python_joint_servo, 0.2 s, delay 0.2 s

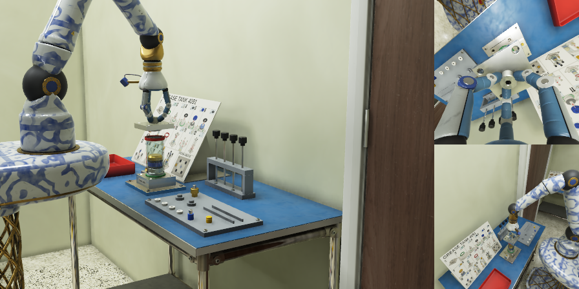R joints -3 19 22 115 -9 47 1, 436 149 219, 1 1 -100, 88 48 2, 21, tips 0 -17 145, 18 11 146, -15 8 145. Torso joints 582. Base. Camera -327 -1491 472, 51 84 -19, 85 -52 0
arm.servo_j([-0.047, 0.324, 0.381, 2.001, -0.157, 0.829, 0.012])
arm.gripper.move(0.021)
arm.move_thumb(0.000, -0.017, 0.145)
arm.move_index(0.018, 0.011, 0.146)
arm.move_middle(-0.015, 0.008, 0.145)
torso.move(0.582)
base.move(0.000, 0.000, 0.000)

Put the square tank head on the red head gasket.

arm.servo_j([-0.028, 0.331, 0.401, 2.003, -0.165, 0.821, 0.013])
arm.gripper.move(0.006)
arm.move_thumb(0.000, 0.009, 0.129)
arm.move_index(-0.017, -0.010, 0.118)
arm.move_middle(0.019, -0.008, 0.118)
